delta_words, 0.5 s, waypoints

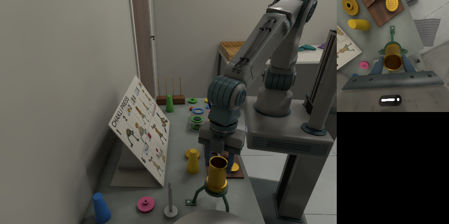R 127 439 455, 0 100 0, 87 0 -49, 50. Base. Camera 607, -2 50 87, 100 4 0

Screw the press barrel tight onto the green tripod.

R left 1 up 1 away 2 ccw 36 open 14 B501500499
